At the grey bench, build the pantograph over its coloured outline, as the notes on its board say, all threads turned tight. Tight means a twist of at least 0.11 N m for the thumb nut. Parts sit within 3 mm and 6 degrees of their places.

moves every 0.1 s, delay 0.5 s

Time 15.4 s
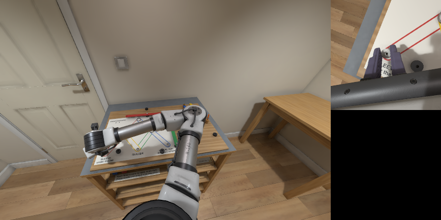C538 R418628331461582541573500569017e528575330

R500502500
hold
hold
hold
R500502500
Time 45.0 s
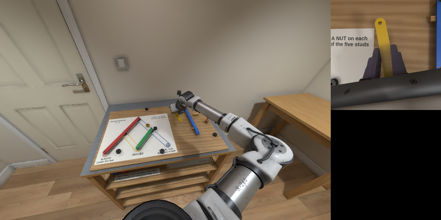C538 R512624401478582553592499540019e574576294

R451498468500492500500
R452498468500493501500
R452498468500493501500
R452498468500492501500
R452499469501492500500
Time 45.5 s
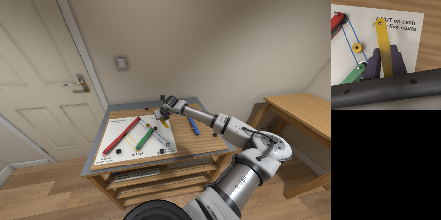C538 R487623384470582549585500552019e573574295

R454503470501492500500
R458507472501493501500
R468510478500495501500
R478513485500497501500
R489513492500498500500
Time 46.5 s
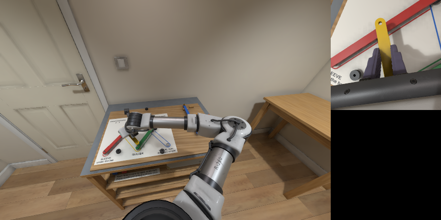C538 R444627355458581542571500571019e558574313

hold
R500501500
R499503500500500501500
R499506500
R500507500
R500506500
R500504500
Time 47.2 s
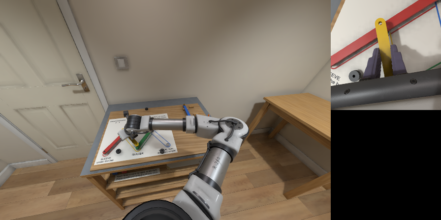C538 R444629355458581542570500571019e557576313

hold
hold
hold
R500503500
R500505500
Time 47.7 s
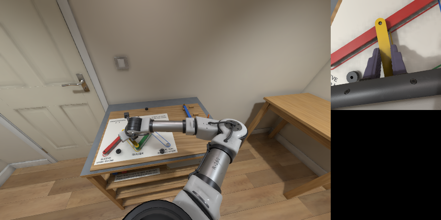C538 R443632355458580542570500571019e557578313

R500506500e498498501
R500506500e498499501
R500507500
hold
hold
R500504500
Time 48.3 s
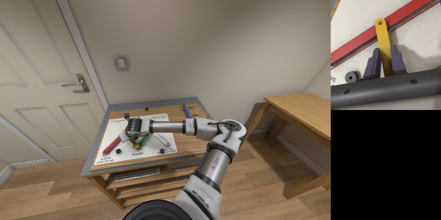C538 R443633355457580542570500571019e557579314

R499502501
R499501500
hold
R501499499
hold
R501500500
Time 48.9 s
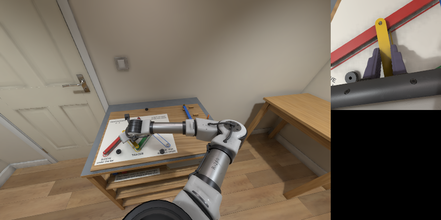C538 R443634355457580543570500571019e557579314

hold
R501500501
R500500501
hold
R499500500
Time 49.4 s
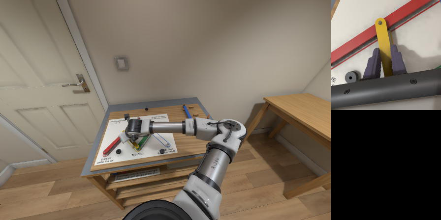C538 R443634355458580542571500571019e557579314

R499502500
R500503500
R500503500
R500503500
hold
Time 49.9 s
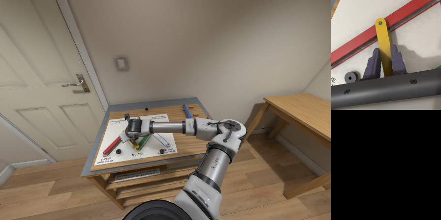C538 R443634355458580542570500571019e557579314

hold
hold
R500500500500500500511
hold
hold
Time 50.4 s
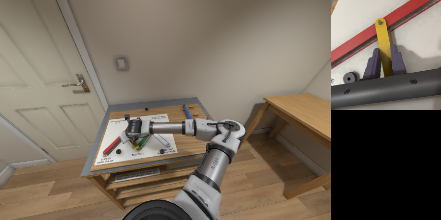C538 R443636355458580542570500571019e557580314

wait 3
R500495500
R502490501500501500514
R507483507499504499500
R514479515498509499500
R524481527498516499500
R532486536498521499500
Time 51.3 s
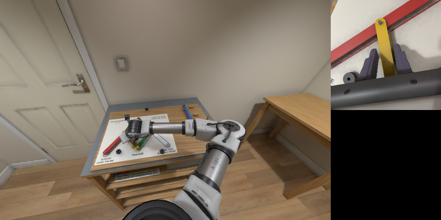C538 R443636355458580542570500571030e557580314

R536490540499523498500
R536492539500523499500
R533496535501521499500
R528500530501518500500
R518504520501512500500
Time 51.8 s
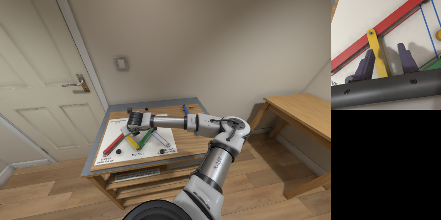C538 R449627361464582545579501561044e558574313

R509506511501507500500
R503504504
hold
hold
hold
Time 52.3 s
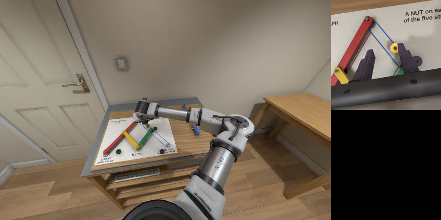C538 R466624380484582555596501527044e559572312

R500504500500500500490e499498500
R500508500
R499515500
R499521500
R500522500
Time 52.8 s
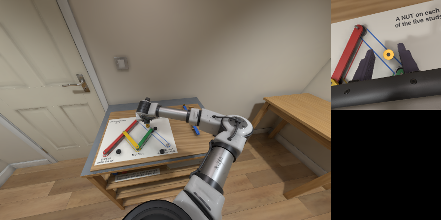C538 R469625383488582556598500521044e558573312

R500519499
R500513500
R500509500
R500505500
hold
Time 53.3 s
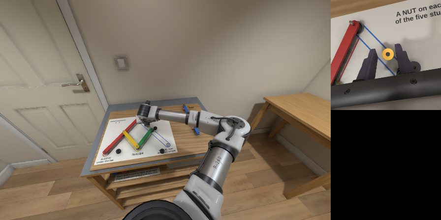C538 R468632383488582556598500521034e558574313

hold
R500500500500500500484
hold
hold
hold
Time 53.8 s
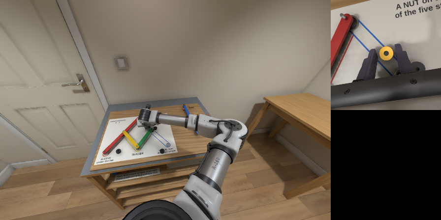C538 R468637383488582556598500521034e558578313

hold
hold
R500500500500500500494
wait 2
R500494500
R503489499
R515485498500503500500
R529485496499506500500
R543487494499509500500
R551490493500511500500
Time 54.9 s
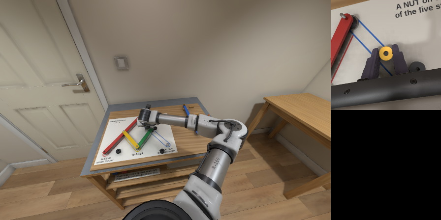C538 R468637383488582556598500521024e558578313

R552495493500511500500
R547501493500510500500e520496472
R535508494500507500500
R522512496501504499500
R511513499500502499500
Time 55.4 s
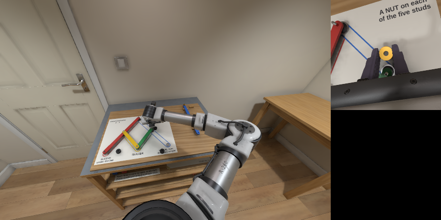C538 R480631382492582557599501513024e564574306

R504511500500501500500
hold
hold
hold
R499500500
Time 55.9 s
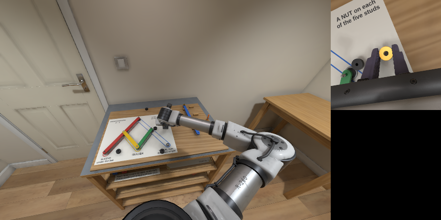C538 R501632379501582558600500498024e574574294

hold
R500501500
R500502500
R500504500
R499506500
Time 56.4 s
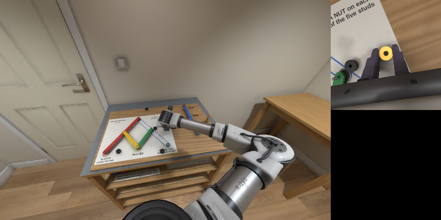C538 R502635379501582558600500497024e575576293

R499505500
R499504500
R500502500
hold
hold
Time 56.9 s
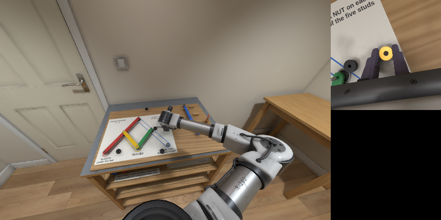C538 R502636379501582558600500497024e575576293

R500501500500500500511
hold
hold
hold
hold
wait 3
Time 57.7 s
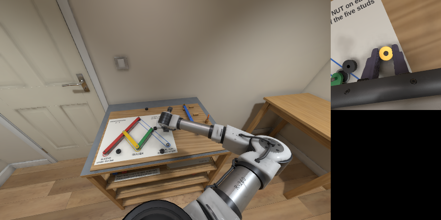C538 R501638379501581558600500497024e574577294

R500495500
R502489500499500500503
R509481503496499500500
R520477506493498499500
R533479510488497498500
R542483512483495498500
R547486514481494498500
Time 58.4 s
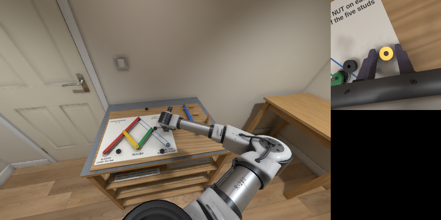C538 R501636379501582558600500498035e574577294

R548488514481494499500
R548489514481494499500
R548490513481493499500
R543494512483494499500
R537498510486495500500
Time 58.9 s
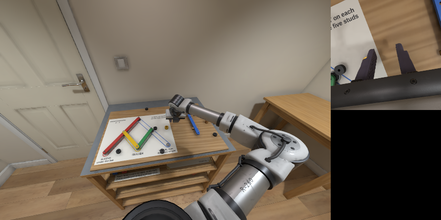C538 R517626384501592540600498503038e575568291

R525503507491497500500
R514506503495498499500
R506505501498499499500
hold
hold
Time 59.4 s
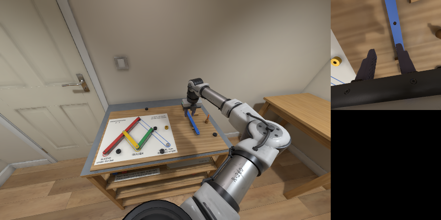C538 R540621391499600508599499515038e569565299

hold
R500504501500500500491
R499509501
R499516501
R499521500
R499522500
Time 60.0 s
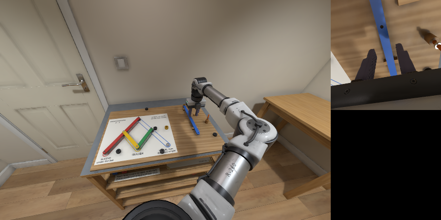C538 R546623392500600501598500518038e566567303

R500519500
R500514501
R500509500
R500504500
hold
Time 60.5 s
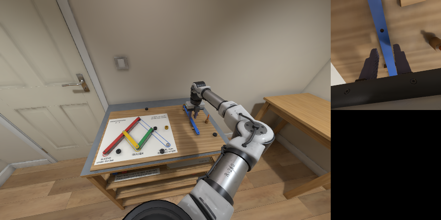C538 R546630393500600501598500518029e566570304

hold
R500500500500501500483
hold
hold
hold
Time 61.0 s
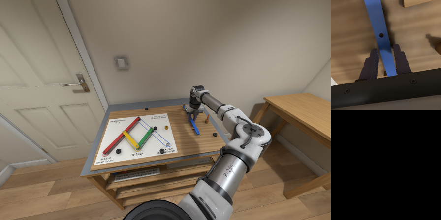C538 R546636393499600501598500518029e566573304

hold
hold
R500500500500500500492
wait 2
R500494500500499500500
R498489500500497500500
R493484499500490500500
R486484497500481500500
R481487496500473500500
R478491496500468500500
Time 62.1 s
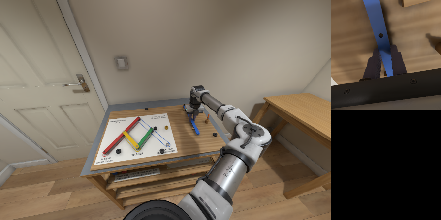C538 R546636393499600501599500517019e566573304

R476494496500466500500
R476496495500466500500
R477497495500467500500
R477498496500467500500
R477498496500467501500
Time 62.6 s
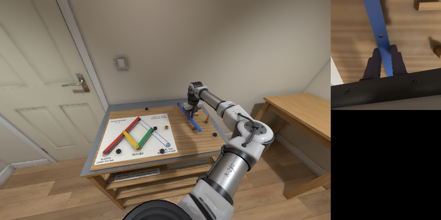C538 R541629392500600501591500541019e566570304

R476498496500466501500
R476498496500466500500
R477498496500467500500
R477498495500467500500
R477498495500466500500
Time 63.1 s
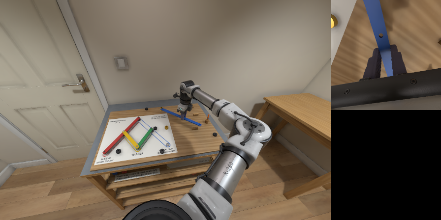C538 R528627389500600501550499586019e565569305

R476499496500466500500
R477499496500467500500
R477498495500467500500
R477498495500466500500
R476498496500466500500
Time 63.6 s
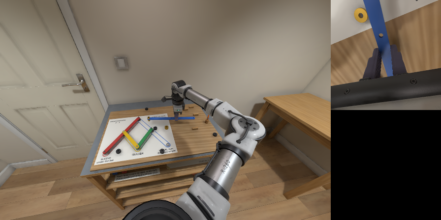C538 R516626387500600501491499600019e562569308

R476498496500466500500
R477498496500467500500
R477499495500467500500
R476499495499466500500
R477498496499466500500
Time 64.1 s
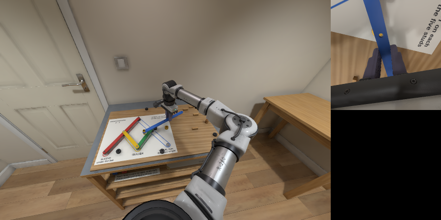C538 R503625384500600501434499575019e559570311

R477498496500467500500
R477499496500467500500
R476499495500466500500
R477500496500466500500
R478502496500468500500e488507509
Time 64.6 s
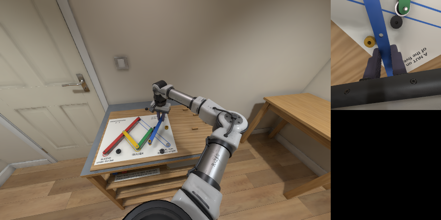C538 R491624381500600501403500523019e554570315

R480505496500471500500
R483508496500476500500
R488510497500483500500
R493511499500490500500
R497510500
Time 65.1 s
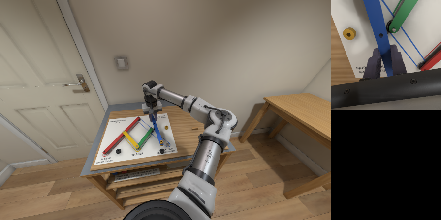C538 R478624379500600501407500462019e548571320

R499506500
R500502500
hold
hold
R501501500
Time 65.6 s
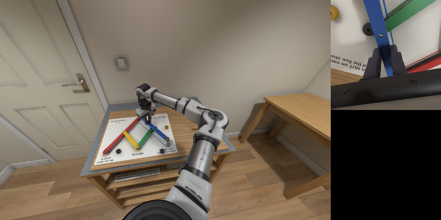C538 R471628377500600501428501430019e544575323

R501503500
R500505500
R500507500
R500506500
R500504500
R500502500
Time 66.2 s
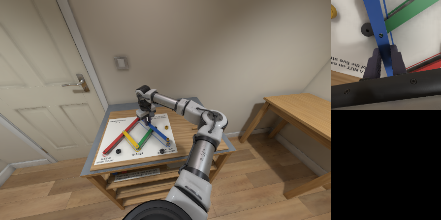C538 R471630377500600501429501430019e544576323

hold
hold
hold
R500502500
R500505500
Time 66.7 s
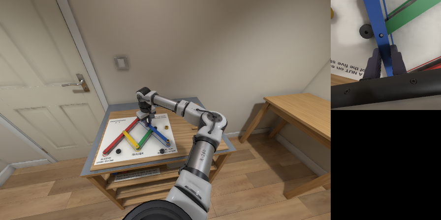C538 R471632377500600501429501430019e544577323

R500506500
R500506500
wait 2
R500504500
R500501500
hold
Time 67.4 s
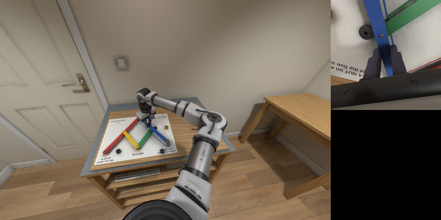C538 R471633378500600501429501430019e544578323

hold
R500501501
hold
R499501501
R499501500
R499501499
hold
R501501499
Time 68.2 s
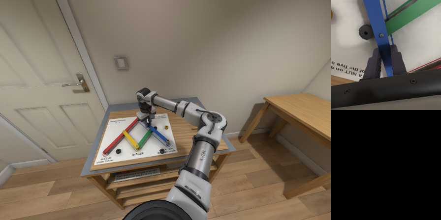C538 R471633378500600501429501430019e544577323

hold
R500501500
R499502501
R500503501
R500503500
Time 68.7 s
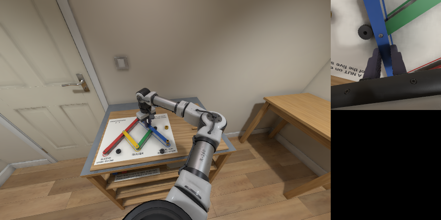C538 R470634377500600501429501430019e544577323

R500502500
hold
hold
R500500500500500500511
hold
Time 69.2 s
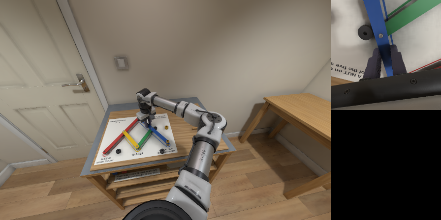C538 R471634377500600501429501430019e544578323

hold
hold
hold
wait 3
R500494500500500500514
R501488500500502500500
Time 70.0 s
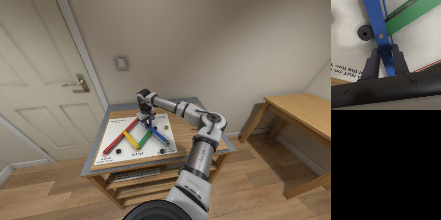C538 R471635377500600501429501430030e544578323

R504485499500514500500
R507486499500527500500
R510489499500537500500
R511491498500542500500
R512493498500545500500
R512494498500545501500
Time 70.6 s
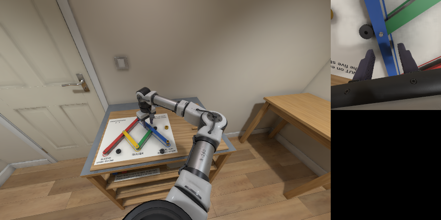C538 R471632377500600501427501432044e544577323

R512495498500545501500
R511495498500544500500
R510497498499541500500
R509499498499536500500
R507502499500525500500
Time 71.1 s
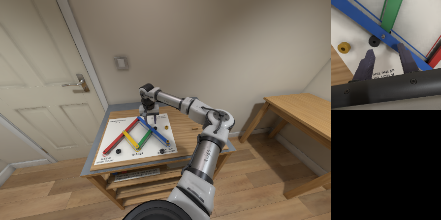C538 R476627377500600501400500497044e548573320

R504504500500515500500
R501503500500507500500
hold
R500500500
hold
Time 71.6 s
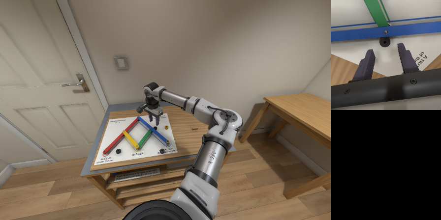C538 R482625376499600501424499564044e552570317

R500501500500500500490
R500504500
R499508500
R499515500e501512501
R499521499
R499522500
R499519500
